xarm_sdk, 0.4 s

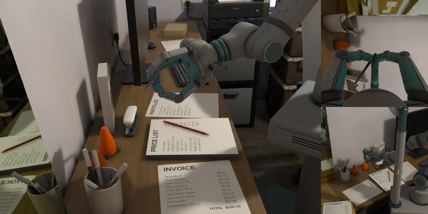R 375 446 289, 50 84 -22, 54 -10 84, 3, tips 0 -15 160, 8 6 161, -8 6 161. Camera -105 968 590, 58 -67 -47, -78 -63 -5
arm.set_servo_cartesian([374.6, 446.5, 288.5, 105.0, -30.1, 141.5])
arm.set_gripper_position(15)
arm.move_thumb(0.0, -14.8, 160.1)
arm.move_index(8.2, 5.7, 160.6)
arm.move_middle(-7.7, 5.6, 160.9)

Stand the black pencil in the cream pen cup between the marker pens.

arm.set_servo_cartesian([392.5, 502.0, 309.7, 85.5, -65.8, 155.6])
arm.set_gripper_position(2)
arm.move_thumb(0.0, -11.1, 157.6)
arm.move_index(3.2, 1.8, 156.2)
arm.move_middle(-2.0, 1.2, 155.7)
